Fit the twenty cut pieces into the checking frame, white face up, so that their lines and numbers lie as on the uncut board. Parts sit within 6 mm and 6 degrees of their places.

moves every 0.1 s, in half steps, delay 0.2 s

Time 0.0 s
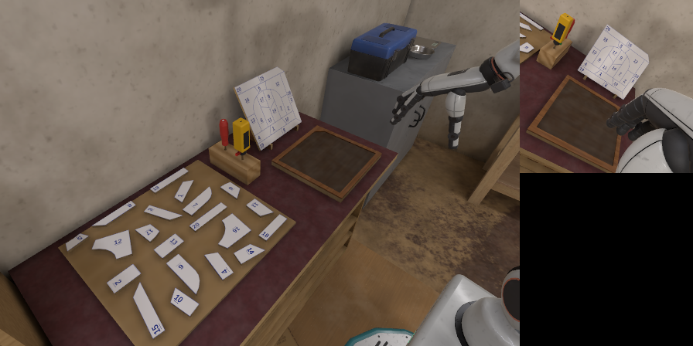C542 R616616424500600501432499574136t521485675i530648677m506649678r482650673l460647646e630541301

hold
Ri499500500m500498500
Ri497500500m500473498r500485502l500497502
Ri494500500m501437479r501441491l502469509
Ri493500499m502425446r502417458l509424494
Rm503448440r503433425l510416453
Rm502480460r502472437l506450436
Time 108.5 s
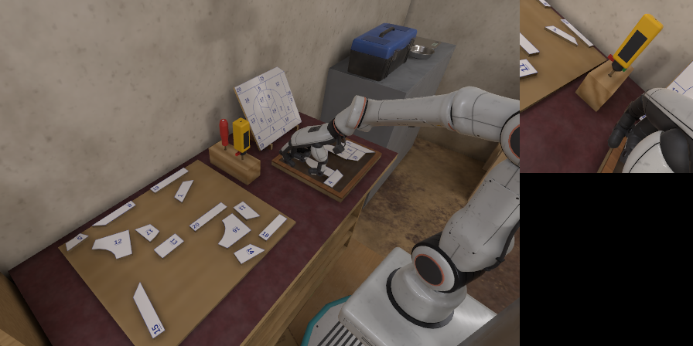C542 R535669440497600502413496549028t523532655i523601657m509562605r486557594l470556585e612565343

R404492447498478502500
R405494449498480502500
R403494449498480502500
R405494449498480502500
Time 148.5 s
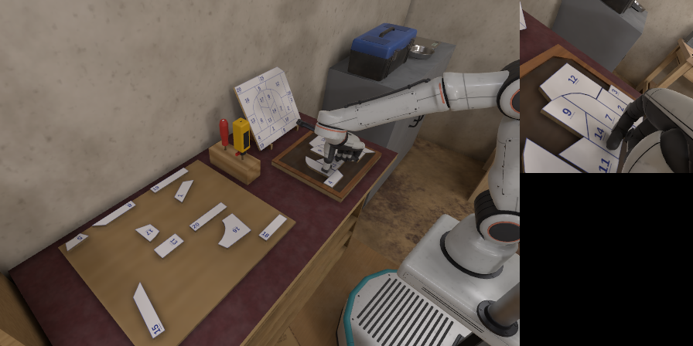C542 R570680459498600503566499575023t524535655i525597657m509563594r486559582l469558575e637570390

Rr500501505l501500505
Rm500500503r500500503
Ri500500499r500500503l500500502
R502496500l500500502
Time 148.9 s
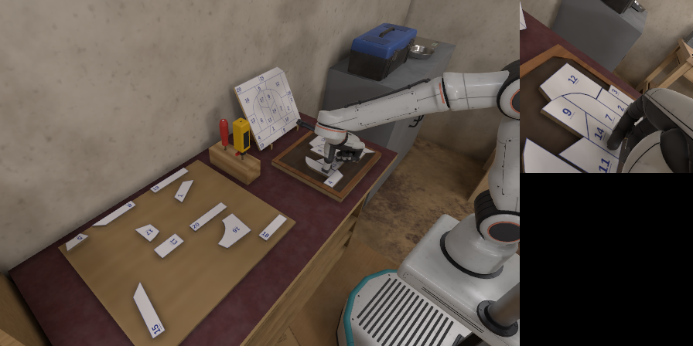C542 R570680459498600503566499575023t524535655i524597657m509562604r486557591l470556582e637570390

R500484498l500500501
R498468498500498502500
R488458493500488502500
R477454486498478500500t500498499i500502500
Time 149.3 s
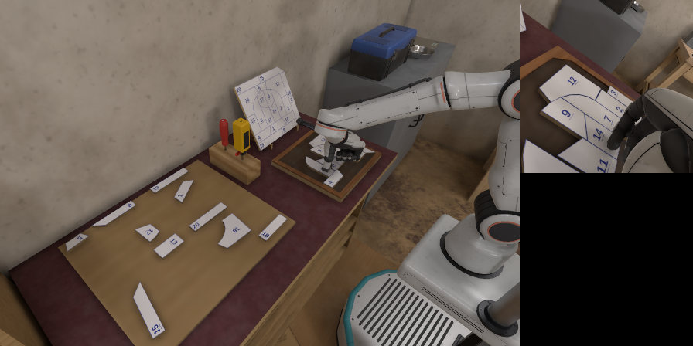C542 R570678459498600503566499575023t523535655i524597656m509562605r486557594l470555585e637570390

R461460479498472500500
R452472474500470500500t500498500
R444486470500470500500
R446494472500472500500
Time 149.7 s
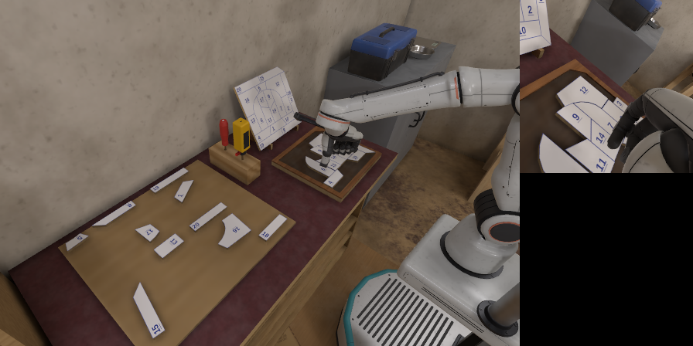C542 R563669455497600502553500585025t523534654i524599656m509562605r486557594l470555585e641568387

R458500477498478502500
R471500484498484502500
R488498493
R498498498500498502500
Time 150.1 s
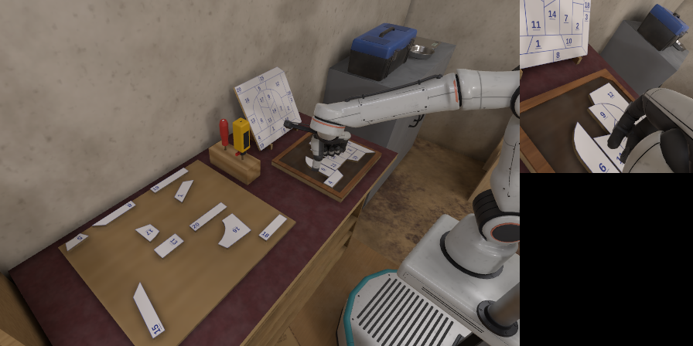C542 R552668449498600501536500593026t523533655i524599656m509562605r486557594l470555585e639568386

hold
hold
B501503500
B502512500
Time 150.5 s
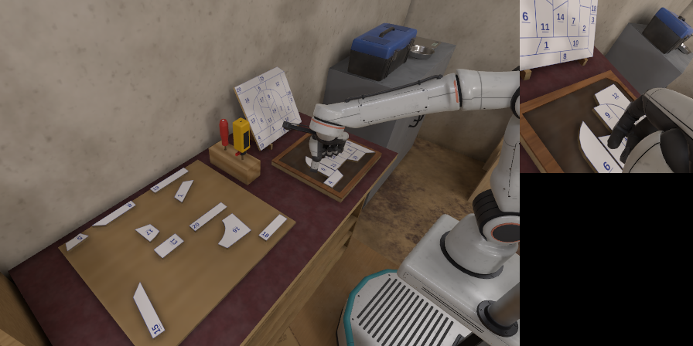C542 R551668449497600501534500594026t523533655i524599656m509562605r486557594l470555585e639568386

B504525500
B506538500
R498500498 B508548501
B509555501
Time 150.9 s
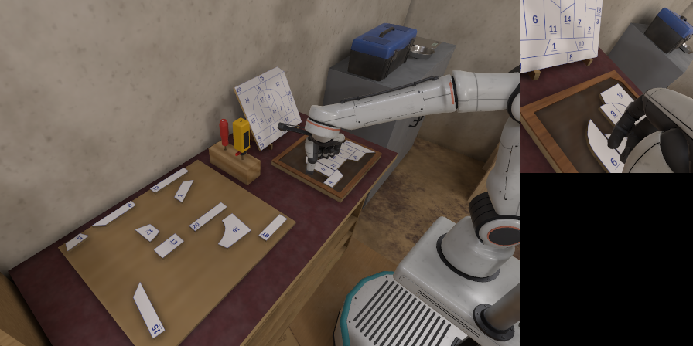C542 R545668445497600501534501594026t523533655i524599656m509562605r486557594l470555585e635568383

B510560501
B511562500
B511562500
B510557501
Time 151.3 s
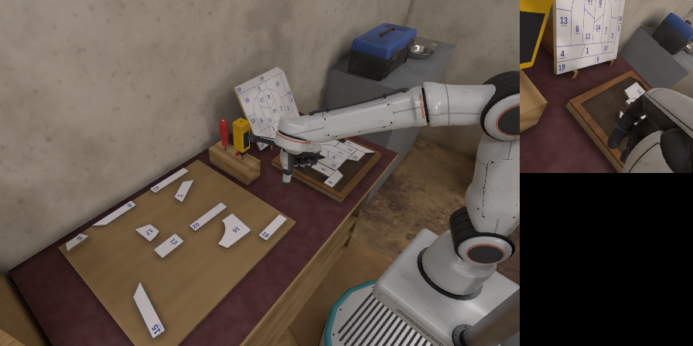C542 R524668431497600501534500594026t523533655i524599656m509562605r486557594l470555585e615568370

B508551501
B507541500
B505530500
B503518500
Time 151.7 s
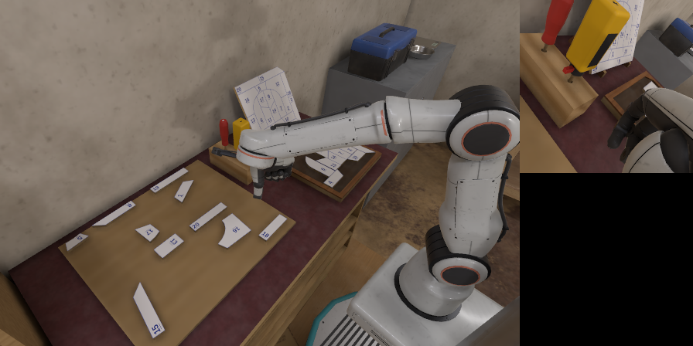C542 R503668418497600501534500594026t523533655i524599656m509562605r486557594l470555585e594568357

hold
hold
hold
hold
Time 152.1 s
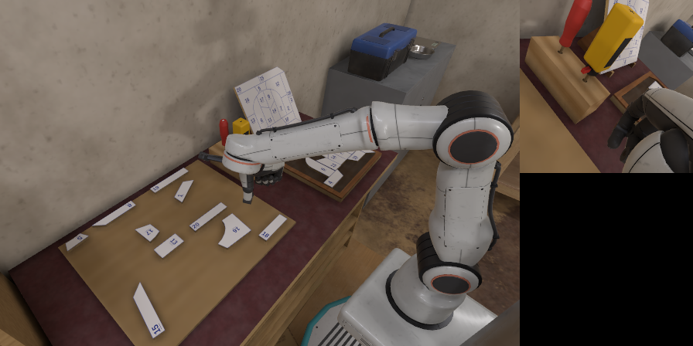C542 R498668415498600501534500594026t523533655i524599656m509562605r486557594l470555585e586568352

hold
hold
hold
R489500491500494500500
R473500482500486500500
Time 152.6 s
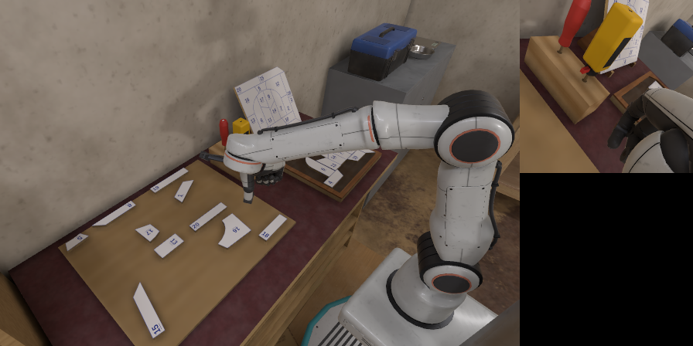C542 R498668415497600501534500594026t523533655i524599656m509562605r486557594l470555585e586568352

R456502469500474500500
R443502462500466500500
R435502455500464500500
R433502455498464502500
